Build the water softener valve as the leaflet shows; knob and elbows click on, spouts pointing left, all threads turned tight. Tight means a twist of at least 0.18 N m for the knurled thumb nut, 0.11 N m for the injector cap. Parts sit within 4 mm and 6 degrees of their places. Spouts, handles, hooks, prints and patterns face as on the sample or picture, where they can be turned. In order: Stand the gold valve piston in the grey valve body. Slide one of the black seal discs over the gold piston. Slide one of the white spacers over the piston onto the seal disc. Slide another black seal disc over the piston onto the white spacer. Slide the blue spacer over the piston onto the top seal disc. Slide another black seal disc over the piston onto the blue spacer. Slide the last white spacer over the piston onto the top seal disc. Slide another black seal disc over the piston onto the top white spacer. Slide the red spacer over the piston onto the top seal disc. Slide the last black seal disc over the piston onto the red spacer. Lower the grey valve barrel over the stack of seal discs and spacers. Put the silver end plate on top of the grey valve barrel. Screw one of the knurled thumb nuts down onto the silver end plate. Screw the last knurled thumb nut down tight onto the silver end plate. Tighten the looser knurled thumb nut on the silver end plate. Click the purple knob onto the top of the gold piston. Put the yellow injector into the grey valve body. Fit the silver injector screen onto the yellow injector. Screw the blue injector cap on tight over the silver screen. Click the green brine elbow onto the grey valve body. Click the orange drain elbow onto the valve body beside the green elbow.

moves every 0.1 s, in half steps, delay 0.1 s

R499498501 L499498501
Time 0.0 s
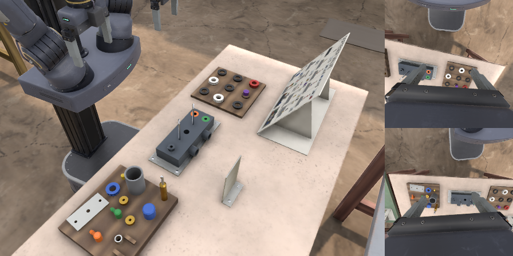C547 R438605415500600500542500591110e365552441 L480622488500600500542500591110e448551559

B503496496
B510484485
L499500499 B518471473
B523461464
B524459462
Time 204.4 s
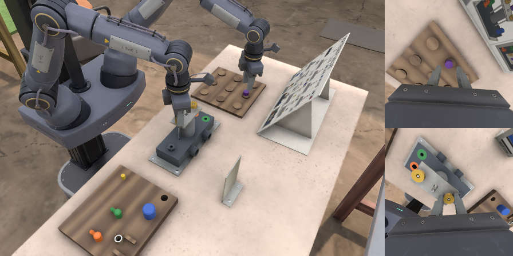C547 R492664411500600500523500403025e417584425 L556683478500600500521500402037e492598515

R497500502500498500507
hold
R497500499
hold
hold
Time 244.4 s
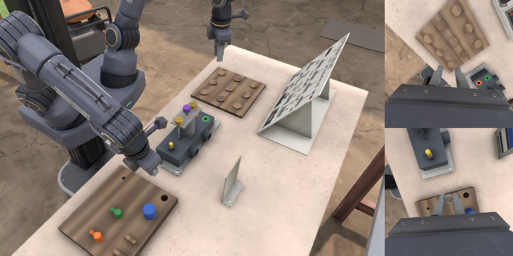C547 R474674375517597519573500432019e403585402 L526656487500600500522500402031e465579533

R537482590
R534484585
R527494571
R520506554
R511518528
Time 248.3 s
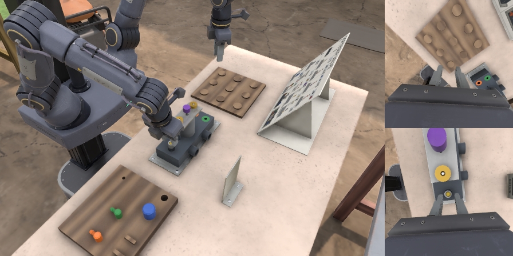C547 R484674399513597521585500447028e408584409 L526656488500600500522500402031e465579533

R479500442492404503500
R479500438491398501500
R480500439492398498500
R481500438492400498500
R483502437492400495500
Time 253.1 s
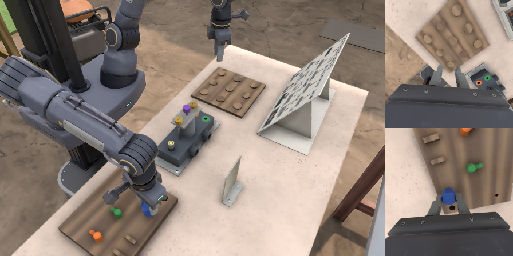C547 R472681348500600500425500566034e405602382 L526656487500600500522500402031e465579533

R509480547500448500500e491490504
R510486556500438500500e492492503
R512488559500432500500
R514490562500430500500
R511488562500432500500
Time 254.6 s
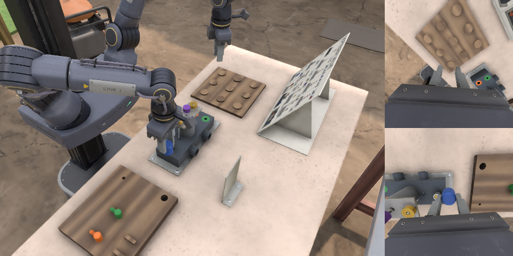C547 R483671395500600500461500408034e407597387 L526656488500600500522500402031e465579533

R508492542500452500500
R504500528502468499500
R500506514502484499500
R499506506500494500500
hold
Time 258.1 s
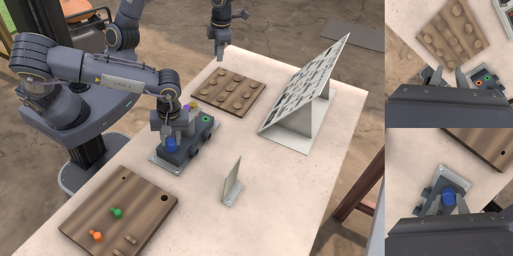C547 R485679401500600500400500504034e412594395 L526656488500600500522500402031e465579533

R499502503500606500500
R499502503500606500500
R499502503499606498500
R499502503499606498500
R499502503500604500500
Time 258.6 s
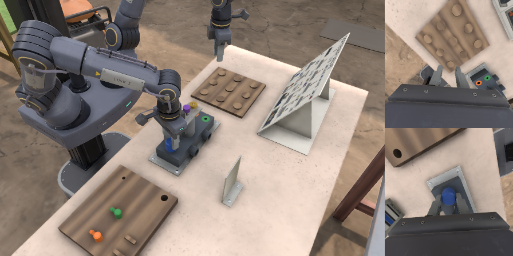C547 R485679401500600500447500585034e413590401 L526656487500600500522500402031e465579533

R501502502500606500500
R500502500499606498500
R500502500499606498500
R498502501500604500500
R498502501500608500500
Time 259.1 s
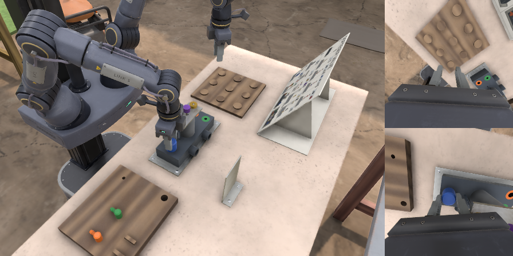C547 R485679401500600500540500592034e414588407 L526656488500600500522500402031e465579533

R498502501500604500500
R498502501500604500500
R498502501500604500500
R498502501500608500500e510496522
R498502501500604500500
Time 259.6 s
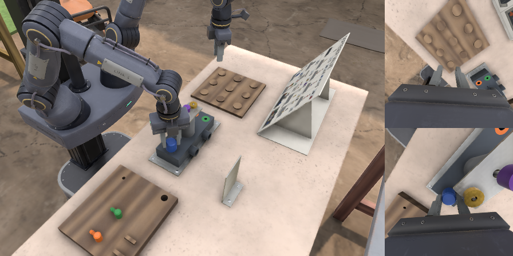C547 R485679401500600500598500517034e416586415 L526656488500600500522500402031e465579533

R498502501500606500500
R497502502500606500500
R497502502500606500500
R497502502500606500500
R497502502500598500500
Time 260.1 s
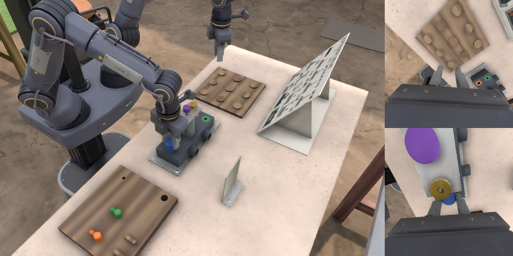C547 R485679401500600500570500429034e418585422 L526657488500600500522500402031e465579533

R497502502500562500500
hold
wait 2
R498502501500500500510
R498502501500500500507
hold
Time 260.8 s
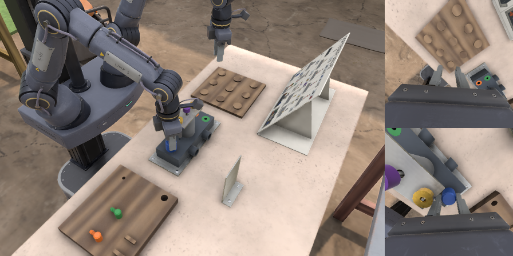C547 R485679401500600500530500405034e419584426 L526656488500600500522500402031e465579533

hold
hold
hold
R497494502500476500500
R498486501500432500500
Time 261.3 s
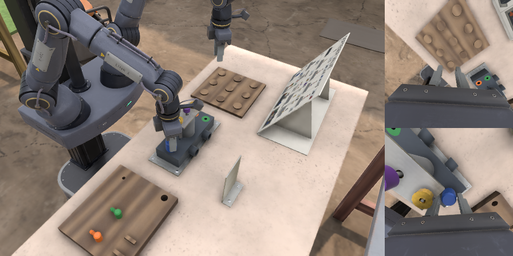C547 R485680401500600500530500405041e420585426 L526656488500600500522500402031e465579533

R497480499500402500500
R497478499500394500500
R497482499500390500500
R497488495500390500500
R496494493500388500500
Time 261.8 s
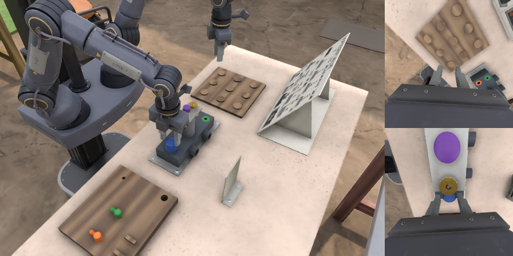C547 R485676401500600500591500459041e416584419 L526656488500600500522500402031e465579533

R493498493500392500500
R494498494500390500500
R496498498500390500500
R498498501500388500500
R498498501500390500500
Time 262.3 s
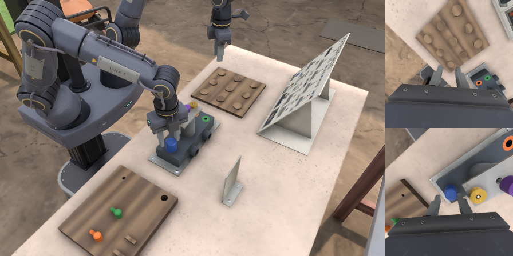C547 R484675400500600500575500566041e412585410 L526656488500600500522500402031e465579533

R498498501500390500500
R498498501500392500500
R499498503500390500500
R500500504500390500500
R502500506500388500500
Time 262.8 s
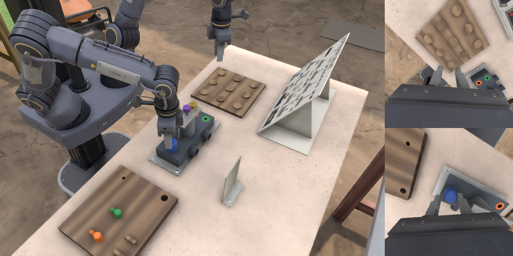C547 R484674400500600500494500600041e411587405 L526656488500600500522500402031e465579533

R503502508500388500500
R502506506500388500500
R499512503500390500500
R498516501500390500500
R498518501500390500500
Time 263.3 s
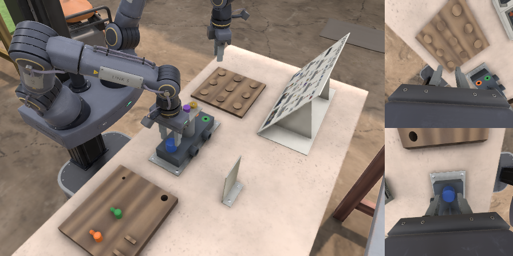C547 R485676401500600500411500545041e411591398 L526656488500600500522500402031e465579533

R498514501499414498482
R499506498499460498500
hold
hold
R498498501
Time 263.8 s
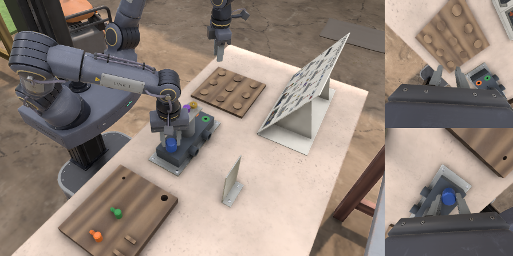C547 R485679401500600500401500487035e411594395 L526656488500600500522500402031e465579533

hold
R498498501500524500500
R498498501500568500500
R498500501500600500500
R498500501500610500500
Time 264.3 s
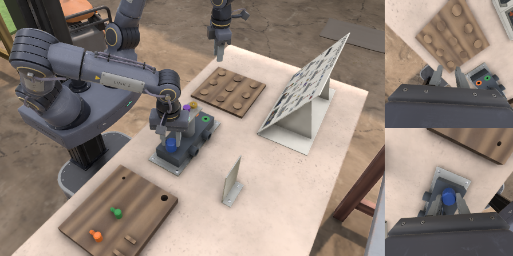C547 R485679401500600500402500519034e412593396 L526656487500600500522500402031e465579533

R498500501500612500500e505492518
R498498501500610500500
R498498501500610500500
R498498501500610500500
R498498501499610498500
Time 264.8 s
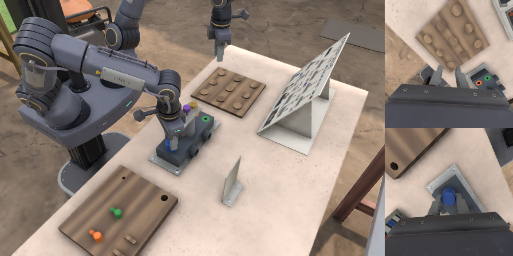C547 R485679401500600500467500594034e413590402 L526656487500600500522500402031e465579533

R498498501499610498500
R498498501500612500500
R498498501500610500500
R498498501500610500500
R498498501500610500500
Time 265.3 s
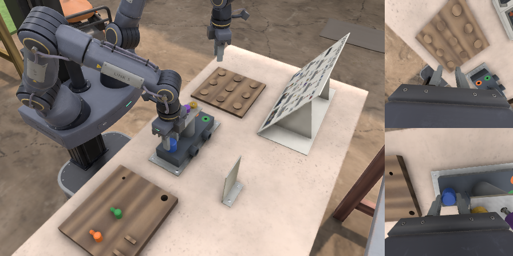C547 R485679401500600500571500570034e415587411 L526656488500600500522500402031e465579533

R498498501499610498500
R498498501500612500500
R498498501500608500500
R498498501500608500500
R499498503500612500500
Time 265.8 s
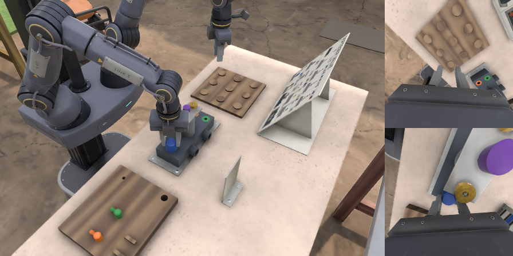C547 R485679401500600500599500485034e417585417 L526656488500600500522500402031e465579533

R499498503500610500500
R499498503500610500500
R499498503500610500500
R498498501500586500500
R498498501500542500500
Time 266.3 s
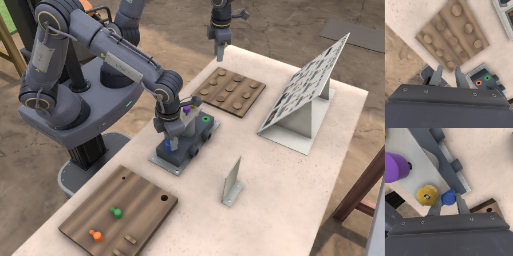C547 R485680401500600500539500408034e420585426 L526656487500600500522500402031e465579533

R498498501500510500500
hold
hold
R499498503500498500510
R499498503500498500507
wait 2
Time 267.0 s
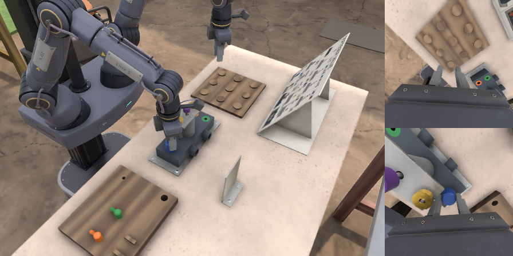C547 R485680401500600500529500404036e420585428 L526656487500600500522500402031e465579533

hold
hold
R496496498500476500500
R497486499500432500500
R497480499500400500500
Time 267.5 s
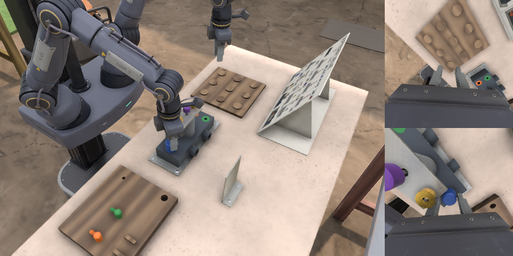C547 R485679401500600500543500410041e420585427 L526657488500600500522500402031e465579533

R497478499500392500500
R496482498500388500500
R495490496500390500500
R494494494500390500500
R493498493500390500500
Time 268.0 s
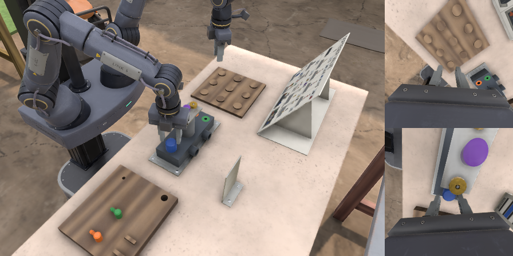C547 R485675401500600500600500500041e415584417 L526656488500600500522500402031e465579533

R494500494500392500500
R496498498500390500500
R497498499501390502500
R498500501501390502500
R498500501500388500500
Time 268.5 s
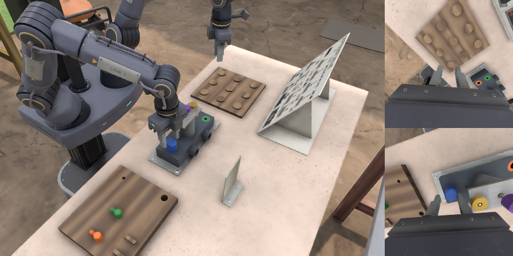C547 R484675400500600500561500579041e413585411 L526656488500600500522500402031e465579533

R497498499500388500500
R498498501500390500500
R500500504500390500500
R503500508500388500500
R503502508500388500500
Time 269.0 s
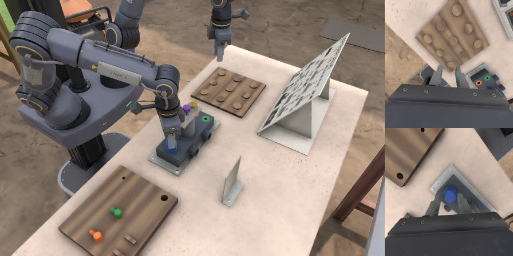C547 R485675400500600500462500593041e411588404 L526656488500600500522500402031e465579533

R502506506500392500500
R499512503500390500500
R498518501500392500500
R497520499500390500500
R497514499500416500482
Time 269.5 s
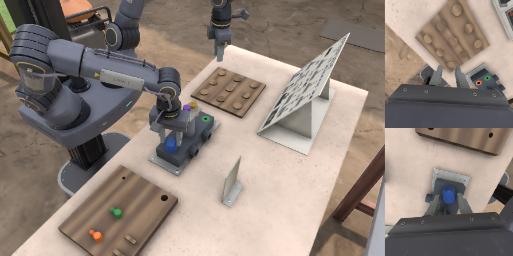C547 R485679401500600500400500506041e412593397 L526656488500600500522500402031e465579533

R498504501500456500500
hold
R498498501
hold
hold
R498500501500526500500
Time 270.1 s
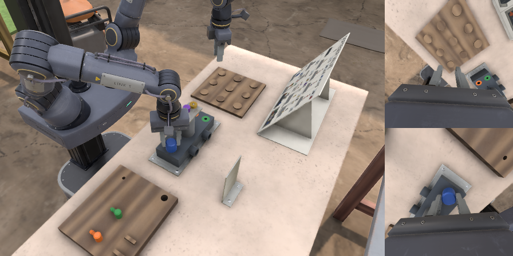C547 R485679401500600500401500487035e412593395 L526656488500600500522500402031e465579533

R498500501500568500500
R498500501500598500500
R498500501499610498500
R498500501499610498500
R498500501500608500500
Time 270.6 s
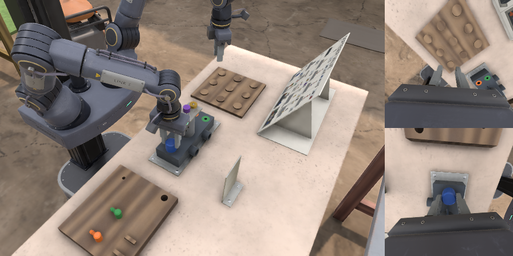C547 R485679401500600500418500557035e413590401 L526656488500600500522500402031e465579533

R498500501500612500500
R498500501499610498500
R497500502499610498500e505492518
R497500502500610500500
R497500502500610500500
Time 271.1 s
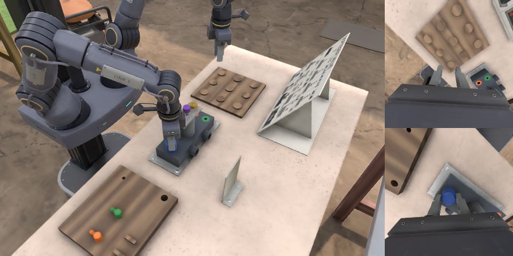C547 R485680401500600500497500600035e414588406 L526656487500600500522500402031e465579533

R497500502500610500500
R497500502500610500500
R497500502500610500500
R497500502500610500500
R498500504500610500500
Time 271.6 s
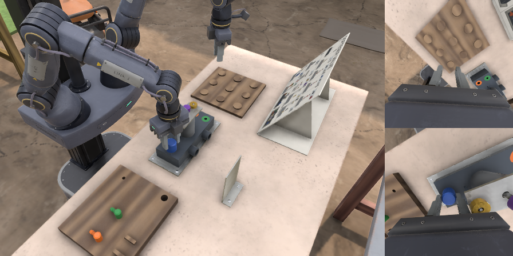C547 R485680401500600500584500554035e415586413 L526656488500600500522500402031e465579533

R498500504500612500500
R498500504500610500500
R498500504500608500500
R498500504500610500500
R498500504500610500500
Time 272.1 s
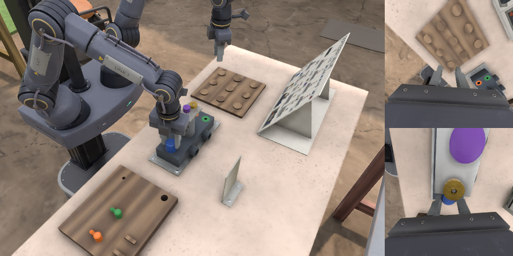C547 R485680401500600500589500455035e418585421 L526656487500600500522500402031e465579533

R499500503500610500500
R499500503500584500500
R499498503500542500500
hold
hold
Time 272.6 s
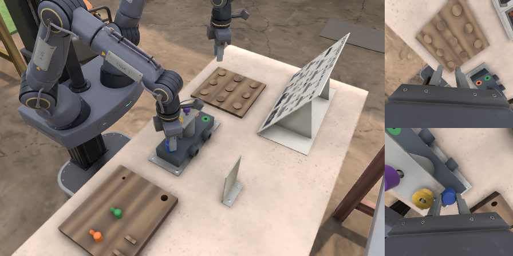C547 R485680401500600500530500405035e421585428 L526656488500600500522500402031e465579533

R499498503500500500510
R499498503500500500507
hold
hold
R497498499500492500500
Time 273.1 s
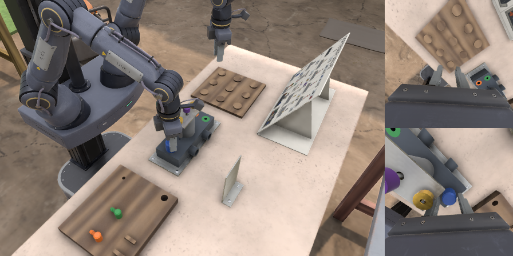C547 R485680401500600500529500404045e421585429 L526656488500600500522500402031e465579533

R497492499500456500500
R497484499500416500500
R497480499500398500500
R497480499500394500500
R496484498500396500500
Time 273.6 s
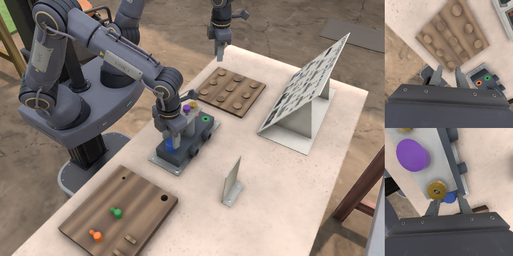C547 R485677401500600500573500432042e418584424 L526656488500600500522500402031e465579533

R494492494500396500500
R493496493500396500500
R494498494501396502500
R497498499501394502500
R500500504500392500500
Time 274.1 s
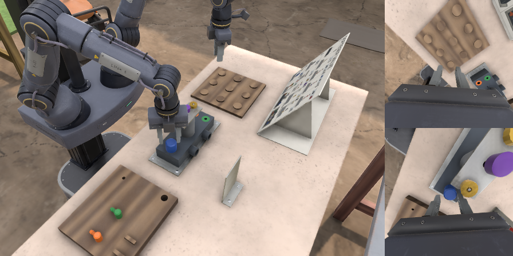C547 R484675400500600500598500521042e414584416 L526656488500600500522500402031e465579533

R502500506500396500500
R502504506500398500500
R500510504500396500500
R499516503500394500500
R499520506500394500500
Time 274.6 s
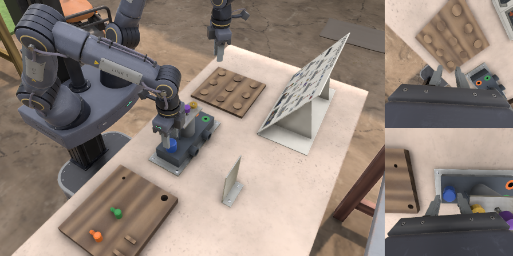C547 R485676401500600500536500593041e413586409 L526656487500600500522500402031e465579533

R497520507500400500482
R498510501500438500500
hold
R498500501500496500500
hold
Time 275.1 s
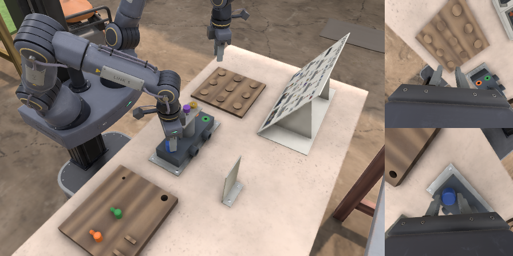C547 R485680401500600500470500595035e413589404 L526656488500600500522500402031e465579533

hold
R498500501500508500500
R498500501500544500500
R498500501500584500500
R497500502500604500500
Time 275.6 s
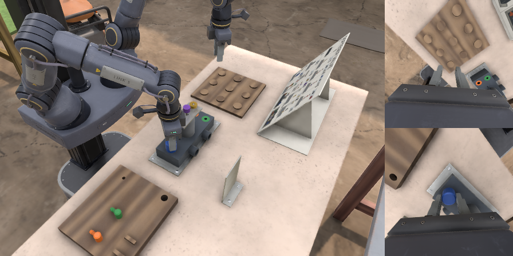C547 R485680401500600500482500598035e414588405 L526656488500600500522500402031e465579533

R497500502500606500500
R497500502500606500500
R497500502500606500500
R498500501500608500500
R498500501500608500500
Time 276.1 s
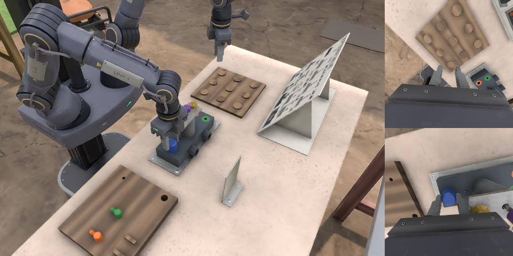C547 R485680401500600500570500571035e415586412 L526656488500600500522500402031e465579533

R500500500499612503500
R500500500500612500500
R499500498500612500500
R497500499500610500500
R497500502500606500500
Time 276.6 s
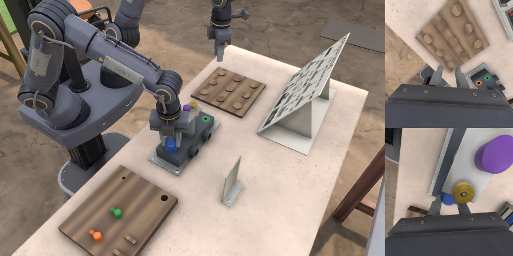C547 R485680401499600500596501471035e418585421 L526656487500600500522500402031e465579533

R498500501499610498500
R497498499500608500500
R496498500500602500500
R496498500500566500500
R497500502500526500500
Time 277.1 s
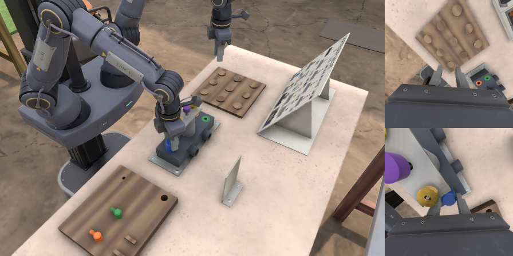C547 R485680401500600500541500409035e421585428 L526657488500600500522500402031e465579533

hold
hold
R497500502500502500510
R497500502500502500507
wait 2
R497498499
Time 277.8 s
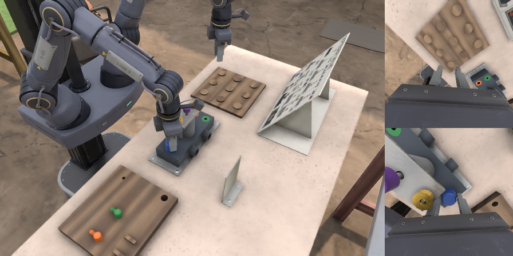C547 R485680401500600500530500405044e421585429 L526656488500600500522500402031e465579533

hold
hold
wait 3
R497482499
R496464498500498500500
R491462489500486500500
